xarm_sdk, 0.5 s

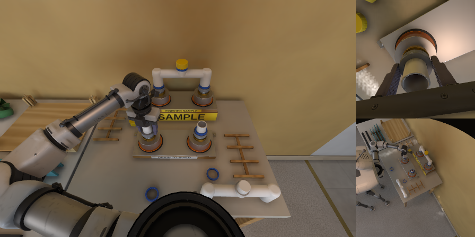R 613 177 914, 1 0 -100, -13 -99 0, 57. Base. Camera 248 9 1420, 66 8 -75, 11 -99 0
arm.set_servo_cartesian([613.2, 177.4, 914.2, 180.0, -0.4, -7.7])
arm.set_gripper_position(443)
base.move(0.0, 0.0, 0.0)

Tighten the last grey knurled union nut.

arm.set_servo_cartesian([612.4, 176.2, 912.7, 180.3, 0.0, -19.3])
arm.set_gripper_position(559)
base.move(0.1, 0.1, 0.0)
